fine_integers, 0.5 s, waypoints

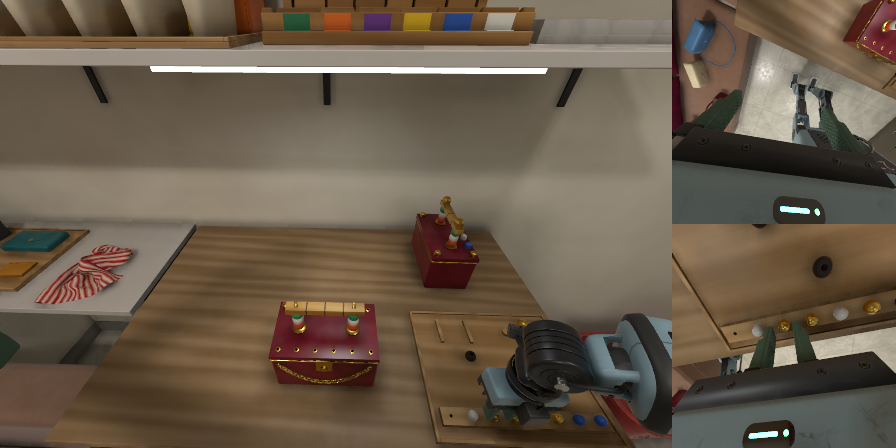R 298 -334 831, -1 1 -100, -15 -99 -1, 25. L 289 301 1205, 0 0 -100, 0 -100 0, 110. Base. Head -7 37. Camera 153 -10 1409, 79 -10 -61, -12 -99 0
29818,-33375,83128,-31264,2364,97,2500,28921,30110,120527,31406,-19,-8,11000,0,0,0,-1208,6497

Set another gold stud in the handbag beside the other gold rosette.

29801,-33375,81444,-31262,2350,80,2500,28910,30114,120535,31406,-18,-5,11000,4,-3,0,-1224,6500
